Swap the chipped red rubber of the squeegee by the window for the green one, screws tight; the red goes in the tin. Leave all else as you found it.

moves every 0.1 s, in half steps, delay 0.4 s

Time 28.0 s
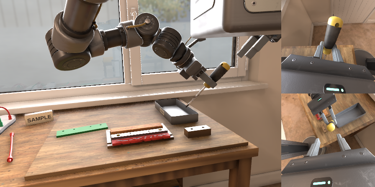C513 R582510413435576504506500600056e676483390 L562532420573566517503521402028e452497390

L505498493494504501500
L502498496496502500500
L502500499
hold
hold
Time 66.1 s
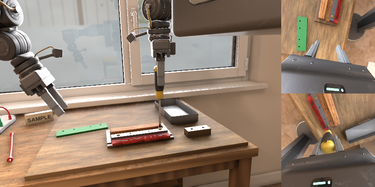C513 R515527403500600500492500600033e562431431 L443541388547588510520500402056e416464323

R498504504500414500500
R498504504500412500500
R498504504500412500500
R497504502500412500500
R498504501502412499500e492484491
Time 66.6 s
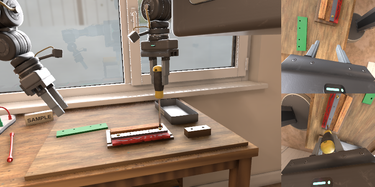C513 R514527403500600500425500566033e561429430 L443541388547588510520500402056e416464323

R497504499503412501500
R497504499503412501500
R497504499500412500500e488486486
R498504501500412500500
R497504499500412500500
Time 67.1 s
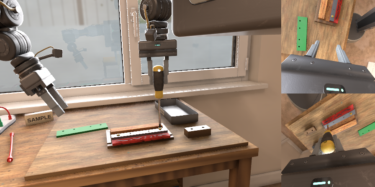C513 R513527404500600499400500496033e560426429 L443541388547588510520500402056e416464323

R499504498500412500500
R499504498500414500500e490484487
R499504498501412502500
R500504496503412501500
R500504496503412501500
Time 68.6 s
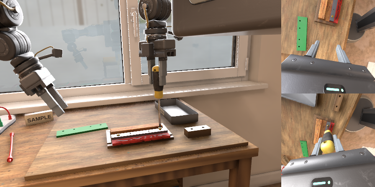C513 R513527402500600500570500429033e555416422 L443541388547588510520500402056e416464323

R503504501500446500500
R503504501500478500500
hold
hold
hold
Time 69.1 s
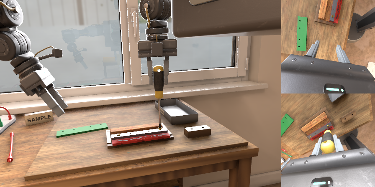C513 R513527401500600500599500490033e555415421 L443541388547588510520500402056e416464323

R501496502500504500500
R501488502500514500500
R498488501500540500500
R497494499500566500500
R496498500500582500500
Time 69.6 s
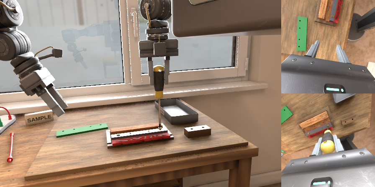C513 R514527401500600500600500505033e555416422 L443541388547588510520500402056e416464323

R497500502500586500500
R497500502500584500500
R497500502500584500500
R499500503500584500500
R499498503500584500500
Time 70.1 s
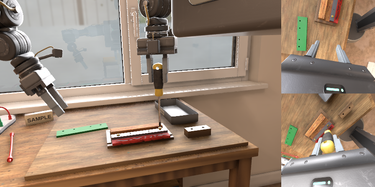C513 R513525401500600500590500457033e557417423 L443541388547588510520500402056e416464323

R499498503500584500500e503510505
R499500503500586500500
R500500504500586500500
R500500504500584500500
R500500504500584500500
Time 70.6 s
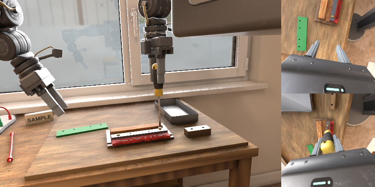C513 R512525402500600500536500407033e558422426 L443541388547588510520500402056e416464323

R502500503502584499500e504510507
R502498503502584499500
R504498502500584500500
R503500501500586500500
R504500502500584500500e506510506
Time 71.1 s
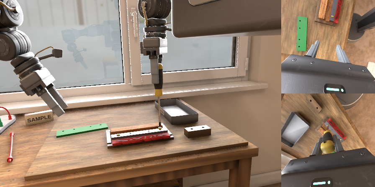C513 R512526403500600500462500408033e559426428 L443541388547588510520500402056e416464323

R504500502500584500500
R504498500500584500500
R504500500500586500500
R504500500500584500500
R504500500500584500500e502510503
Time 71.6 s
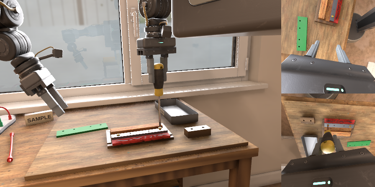C513 R513526404500600500409500459033e561429430 L443541389547588510520500402056e416464323

R503500498500584500500e499494498
R503500498500584500500e497486495
R504498495500584500500
R504498495500584500500
R503500498500586500500
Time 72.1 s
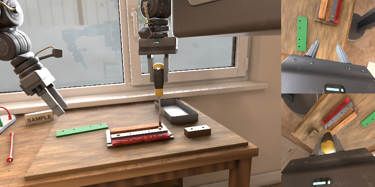C513 R514526404500600500406500534033e562432432 L443541389547588510520500402056e416464323

R503502498500586500500e499494498
R502502496500584500500e497484495
R500500496500584500500
R499502494500578500500
R501508497500552500500
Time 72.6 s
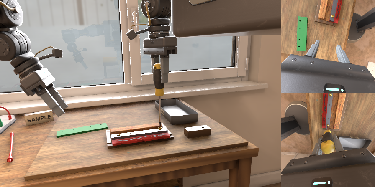C513 R515526403500600500456500590033e563433432 L443541388547588510520500402056e416464323

R500512500500514500500
R501508502500470500500e500496500
R502506503500434500500e498488497
R500504504500418500500
R500504504500414500500
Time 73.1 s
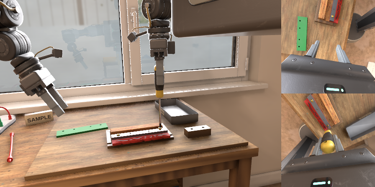C513 R515527402500600500514500599033e562433432 L443541388547588510520500402056e416464323

R498504505502412499500
R498504504502412499500e493486492
R498504504502412499500
R498504504500412500500
R498504504500414500500
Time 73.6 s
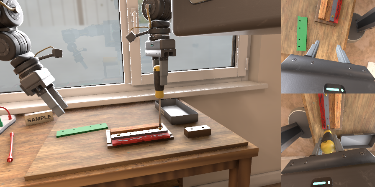C513 R515527403499600500456500590033e562431432 L443541388547588510520500402056e416464323

R499504503500414500500
R498504501502412499500
R498504501502412499500
R498504501502414499500
R497504499500414500500
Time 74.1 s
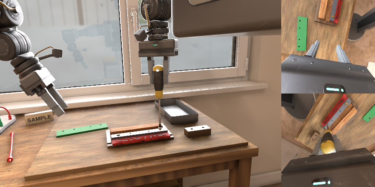C513 R514527404500600499406500534033e561428430 L443541388547588510520500402056e416464323

R497504499500412500500
R497504499500412500500e491484489
R497504499500412500500
R499504498500412500500
R498504497500412500500
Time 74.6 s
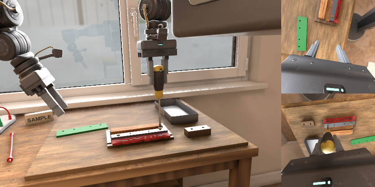C513 R513527404500600500409500459033e559425428 L443541388547588510520500402056e416464323

R498504497500414500500
R501504497500412500500e489484485
R501504497501412502500
R502504496501412502500
R502504496500412500500
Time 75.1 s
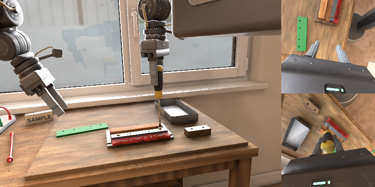C513 R512527403500600500463500407033e558422426 L443541388547588510520500402056e416464323

R501504497500414500500
R501504497500414500500e488484484
R503504498500412500500
R503504498500412500500e498502501
R503504498500412500500
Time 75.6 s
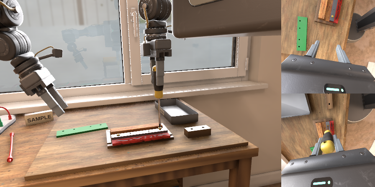C513 R512527402500600500538500408033e556418423 L443541388547588510520500402056e416464323

R504504500500412500500
R504504500500412500500
R504504500500418500500e500502500
R504504500500446500500
R503504501
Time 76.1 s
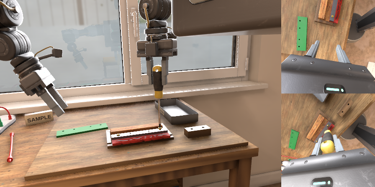C513 R513527401500600500592500461033e555416421 L443541388547588510520500402056e416464323

hold
hold
hold
R500494500
R500484500500500500500
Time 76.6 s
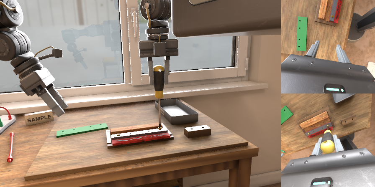C513 R514527401500600500600500505033e555415421 L443541388547588510520500402056e416464323

R497470499500514500500
R486464496500530500500
R458468491502540499500
R427480484500540500500
R409486480500540500500
R403488479500540500500
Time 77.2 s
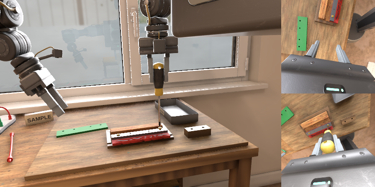C513 R513524401500600500600500502033e556413420 L443541389547588510520500402056e416464323

R407488481501540502500
R414490482501540502500
R432492486501540502500
R448494490500544500500
R470496496500556500500
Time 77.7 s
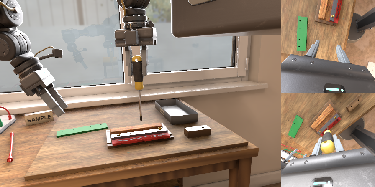C513 R495518398501600500594499466033e546414412 L443541388547588510520500402056e416464323

R488498500500570500500
R499500503501576502500
R500500504501580502500
R500498504500580500500
R499500503500580500500
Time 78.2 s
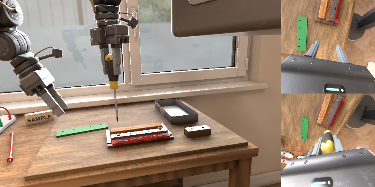C513 R479517395501600500572499431033e536420404 L443541388547588510520500402056e416464323

R500500504502580499500
R502500503500580500500
R502498503500580500500
R502500503500580500500e502504503
R502500503500578500500
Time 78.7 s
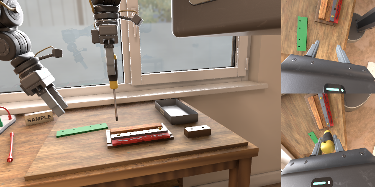C513 R479517395500600500510500401033e536426407 L443541388547588510520500402056e416464323

R502498503500580500500e503494501
R504498502500580500500e503494501
R504498502500580500500
R505500502500580500500e501500502
R504500502500580500500e500496500
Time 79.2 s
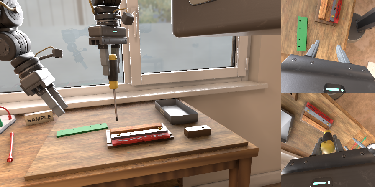C513 R479517396500600500442500419033e536429409 L443541388547588510520500402056e416464323

R504498500500580500500e503492501
R504500500500580500500
R504500500500580500500e500498500
R504500500500580500500
R503498498500580500500e500498500
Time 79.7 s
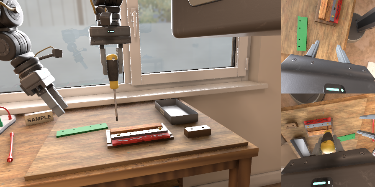C513 R480517397500600500403500477033e537428409 L443541389547588510520500402056e416464323

R505500497500582500500e503494501
R505498497500580500500
R504498495500580500500e501500502
R502500496500580500500e500500500
R501500497500574500500e501492497
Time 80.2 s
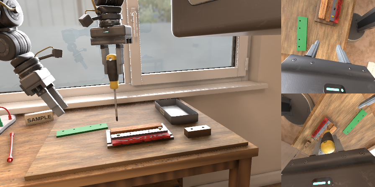C513 R481517397500600500412500547033e538429410 L443541388547588510520500402056e416464323

R501500497498546501500
R502498499498518501500
hold
R500498500500500500500
hold
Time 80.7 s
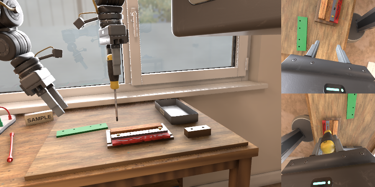C513 R481517396500600500463500593033e538428410 L443541388547588510520500402056e416464323

hold
hold
R502518499500516500500
R503536498500534500500
R503542498500542500500e496530505
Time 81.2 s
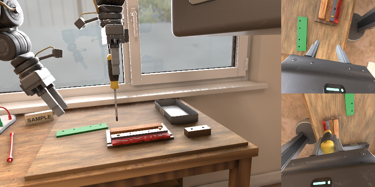C513 R481517396500600500471500596033e538428410 L443541389547588510520500402056e416464323

R502536499500540500500e494528501
R501528497500540500500
R502520496500540500500
R501510497500538500500
R502504499500536500500
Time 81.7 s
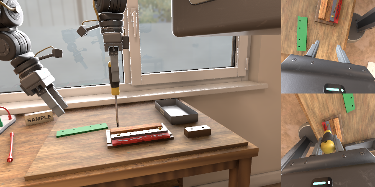C513 R482522396500600500490500599033e537432411 L443541389547588510520500402056e416464323

R500508500500522500500
R500514500500502500500
R501512502500468500500
R502510503500438500500
R500510504500422500500e494482490
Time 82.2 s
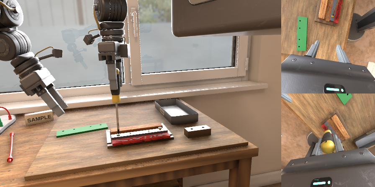C513 R482527395500600500525500597033e537438412 L443541388547588510520500402056e416464323

R500510504501418497500
R499508503502418499500
R499508503502418499500
R500508504502418499500
R500508504500418500500
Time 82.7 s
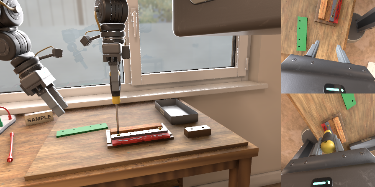C513 R482528396499600499493500600033e537437412 L443541388547588510520500402056e416464323

R498508504500418500500e494480485
R498508504502416499500e491488484
R497508502502416499500e491500489
R497508502502418499500e496508498
R497508502502418499500e495506496
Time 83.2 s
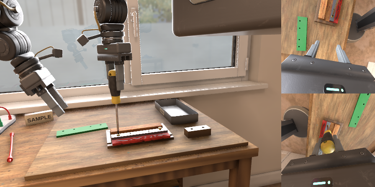C513 R481528396499600500429500570033e536432409 L443541388547588510520500402056e416464323

R498508501500418500500e497508499
R498508501500416500500e496506498
R498508501500418500500e497506499
R497508499502418499500e497500495
R497508499502418499500e495508496
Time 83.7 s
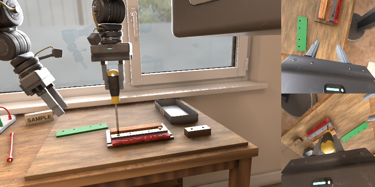C513 R480528397500600500400500506033e535430407 L443541388547588510520500402056e416464323

R497508499500418500500
R500508500500418500500e497506499
R499508498500418500500e495504496
R499508498500418500500e497508499
R501508497500418500500e499500498
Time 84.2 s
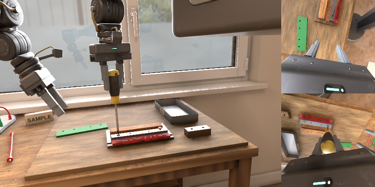C513 R479528396500600500422500438033e534430406 L443541388547588510520500402056e416464323

R501508497501416502500e501502502
R501508497500416500500e499502498
R501508497500416500500e497508499
R501508497500418500500e499500498
R502508496500418500500e499508503
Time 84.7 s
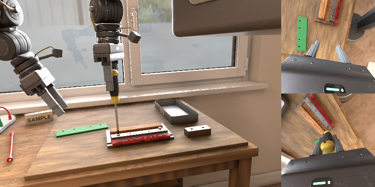C513 R479528396500600500482500402033e534430406 L443541388547588510520500402056e416464323

R503508498500418500500e501502502
R503508498500418500500e503504505
R504508500500416500500e501502502
R504508500500418500500e503504505
R504508500500418500500e502502503
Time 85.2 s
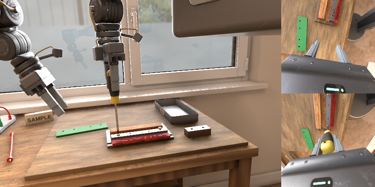C513 R479528395500600500552500415033e534430405 L443541388547588510520500402056e416464323

R504508500500424500500e498494497
R503508501500448500500
hold
hold
hold
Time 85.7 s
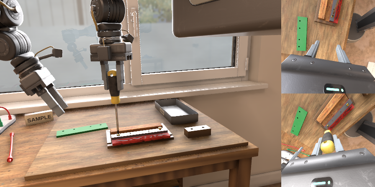C513 R480528394500600500595500470033e534430406 L443541388547588510520500402056e416464323

R500498500500504500500
R500490500500512500500
R498488501500540500500
R498492501500566500500
R498498501500582500500
